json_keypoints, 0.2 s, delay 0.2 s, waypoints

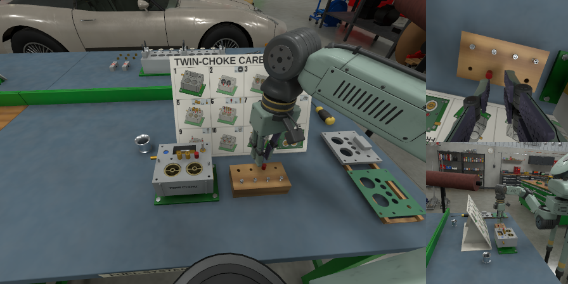R 568 -39 961, -1 0 -100, -50 87 0, 20. Base. Head 13 45. Camera 235 18 1316, 69 15 -70, 22 -98 0
{"arm": {"points": [568.9, -38.6, 1080.7, 578.1, -55.8, 960.6, 558.3, -21.3, 960.8]}, "base": [0.0, 0.0, 0.000], "head": [0.220, 0.781]}

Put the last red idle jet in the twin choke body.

{"arm": {"points": [574.0, -50.6, 1068.6, 582.4, -68.5, 948.6, 564.7, -33.0, 948.6]}, "base": [-0.2, 0.4, 0.000]}
